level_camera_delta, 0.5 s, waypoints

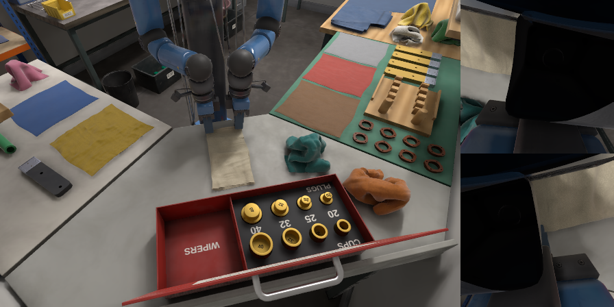R -85 601 611, 5 100 -7, 13 -8 -99, 6. L 18 600 629, -3 100 -8, -14 8 99, 4. Base. Camera 625, -1 77 64, 100 2 0

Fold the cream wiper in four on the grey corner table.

R501484495501499499494 L501485494500500500496 B500500500
